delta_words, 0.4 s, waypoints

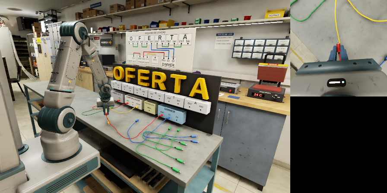R -263 443 1036, -7 94 33, 97 0 23, 11. Base. Camera 1363, 1 29 96, 100 -2 0

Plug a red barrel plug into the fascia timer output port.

R right 35 up 61 away 35 tipaway 2 cw 17 close 11 B500500500
